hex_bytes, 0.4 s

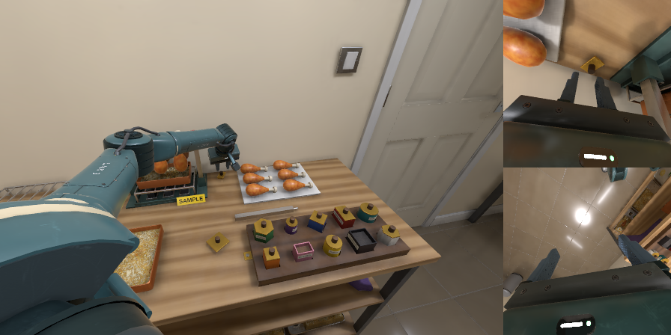R 499 193 -65, 0 100 0, -83 0 56, 110. L -121 467 687, -17 89 43, -93 0 -36, 32. Base. Head 34 34. Camera 523, 0 57 82, 100 0 0

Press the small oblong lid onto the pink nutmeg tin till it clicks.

8008008008008008000008037F681F800800800B6A800800800800800
